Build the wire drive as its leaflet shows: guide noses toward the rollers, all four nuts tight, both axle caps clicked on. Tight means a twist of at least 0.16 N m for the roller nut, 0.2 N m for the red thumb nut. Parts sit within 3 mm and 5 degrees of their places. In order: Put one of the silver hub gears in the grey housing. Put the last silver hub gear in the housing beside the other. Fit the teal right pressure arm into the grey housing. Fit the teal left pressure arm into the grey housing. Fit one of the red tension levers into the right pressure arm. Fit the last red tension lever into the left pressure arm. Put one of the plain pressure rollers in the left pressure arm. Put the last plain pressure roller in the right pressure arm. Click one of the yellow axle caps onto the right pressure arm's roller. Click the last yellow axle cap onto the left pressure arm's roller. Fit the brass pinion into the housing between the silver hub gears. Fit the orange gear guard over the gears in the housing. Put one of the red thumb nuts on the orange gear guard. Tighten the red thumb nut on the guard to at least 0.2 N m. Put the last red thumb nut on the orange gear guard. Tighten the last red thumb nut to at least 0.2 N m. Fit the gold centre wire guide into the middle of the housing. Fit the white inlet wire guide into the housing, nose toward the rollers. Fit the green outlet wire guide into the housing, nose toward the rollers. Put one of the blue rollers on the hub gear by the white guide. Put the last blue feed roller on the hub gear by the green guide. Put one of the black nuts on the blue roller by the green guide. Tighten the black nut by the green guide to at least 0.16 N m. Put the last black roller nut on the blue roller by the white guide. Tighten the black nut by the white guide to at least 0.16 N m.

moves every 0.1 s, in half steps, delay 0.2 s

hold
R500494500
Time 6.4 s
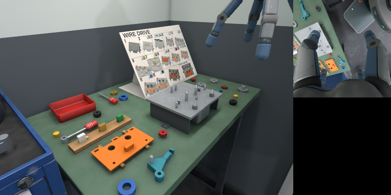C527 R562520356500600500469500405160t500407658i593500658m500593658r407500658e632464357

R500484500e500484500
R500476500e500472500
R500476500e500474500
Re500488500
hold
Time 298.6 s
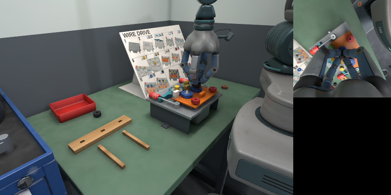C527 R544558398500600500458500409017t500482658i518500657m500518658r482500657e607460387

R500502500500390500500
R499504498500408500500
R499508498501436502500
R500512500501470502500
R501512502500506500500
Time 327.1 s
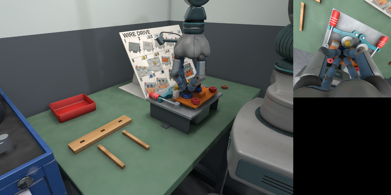C527 R534558387500600500582500557017t500482658i519500658m500518657r482500657e599462385

R500498500500398500500t500500499
R500500500500438500500r499500500
R500500500500478500500
hold
hold
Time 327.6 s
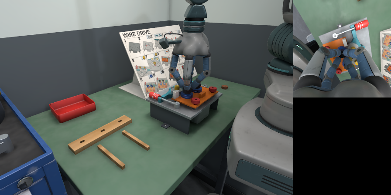C527 R534557387499600500529500596017t500482657i518500657m500518657r482500657e599461386

R500498500500452500500
R500498500500404500500
R498498501500384500500
R498500501500384500500
R500500500502386499500
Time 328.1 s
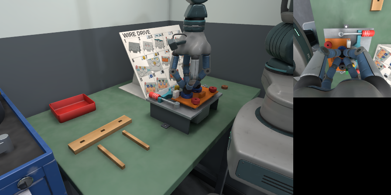C527 R534557387499600500486500599017t500482657i518500657m500518657r482500657e599461387

R500500500502386499500
R500500500500386500500
R500500500500386500500
R500500500500386500500
R500500500502386499500
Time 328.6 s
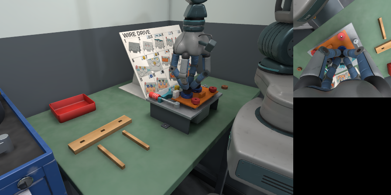C527 R534557387499600500408500539017t500482657i518500657m500518657r482500657e599460388

R500500500502388499500
R500500500500388500500
R500500500500386500500
R499500498500386500500
R500500500502386499500
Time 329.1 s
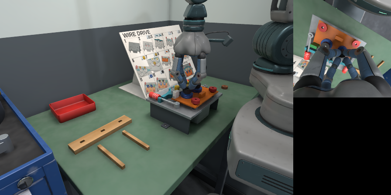C527 R534557387500600500418500443017t500482657i518500657m500518657r482500657e599460389

R500500500500386500500
R500500500500386500500
R500500500501390502500
R500504500501406502500
R500506500500426500500
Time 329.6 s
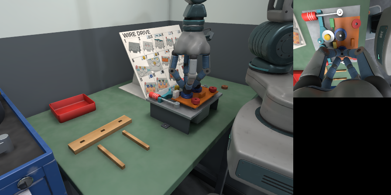C527 R534557387500600500516500401017t500482657i518500657m500518657r482500657e599460390

R500510500500456500500
R500512500500488500500
R502510499500522500500
R500506500500548500500
R500506500500578500500
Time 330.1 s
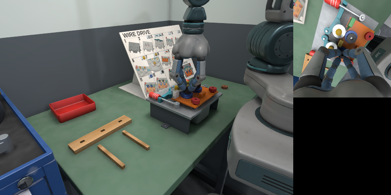C527 R534559387500600500547500412017t500482657i518500657m500518657r482500657e598460390

R500506500500602500500t500500501r501500500
R502506499500614500500i501500501
R500506500500616500500
R500506500499616498500e495500491
R500506500499616498500
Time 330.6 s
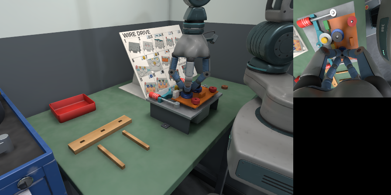C527 R534559387499600500461500408017t500482658i518500657m500518657r482500657e598460390

R502506499500616500500i501500501
R499506498500616500500
R500504500500616500500
R500506500498616501500i501500501
R500506500498616501500
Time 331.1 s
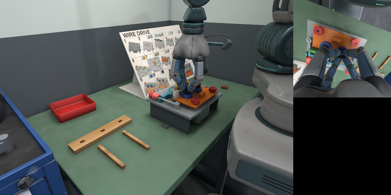C527 R534559387500600500403500475017t500482658i518500657m500518657r482500657e598460389

R500504500500616500500t500501499i496500500m500496500r505500500
R500506500500616500500t500506497i492500496m500492496r508500496
R500506500500616500500t500507497i492500496r508500496
R500508500500616500500t500507497i491500495m500492495r509500495e498504491
R500510500500616500500t500505498i493500496m500493496r507500496e497504490
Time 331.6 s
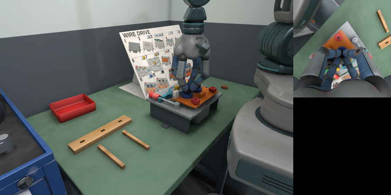C527 R534559387500600500428499569012t500484657i515500657m500515656r484500657e598460388

R500512500500616500500i491500496m500492496r509500496e496504493
R500514500500616500500t500506497i490500495m500490495r510500495e496504495
R500514500500616500500t500507497i489500495m500489495r511500495e498504494
R500514500500616500500t500508497i488500494m500488494r512500494
R500514500500616500500t500508496i487500493m500487493r513500493
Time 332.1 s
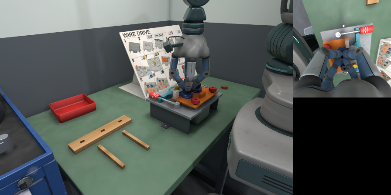C527 R534559387500600500521500598009t500486656i514500656m500514656r486500656e598461387

R500514500500614500500t500509495i486500492m500486492r515500492
R500516500500598500500t500510495i484500491m500485491r516500491
R500514500500578500500t500511495i483500491m500483491r517500491
R502516499500548500500t500511494i482500490m500482490r518500490
Rt500512494i481500489m500480489r519500489
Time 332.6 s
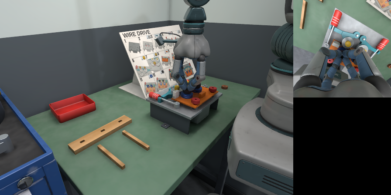C527 R534559387499600500593501537010t500486656i514500656m500515656r485500656e598462385

Rt500513493i480500488m500479488r520500488
R500516500500504497500i479500487m500478487r522500487
Rt500514492i478500486m500477486r523500486
Rt500515491i477500485m500476485
R502512499500492500500t500513492i479500487m500478487r521500487
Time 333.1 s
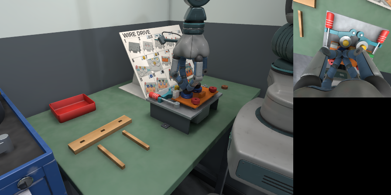C527 R534559387500600500595500530010t500486656i514500656m500515656r485500656e598462385

R502506499500468500500t500507497i488500494m500488494r512500494
R500498500499438498500t500499501i499500500m500499500r501500500
R500492500499406498500t500496501i504500501m500503501r497500501
R500488500500388500500t500496502m500504502r496500502
R502492499500382500500t500497501i504500501
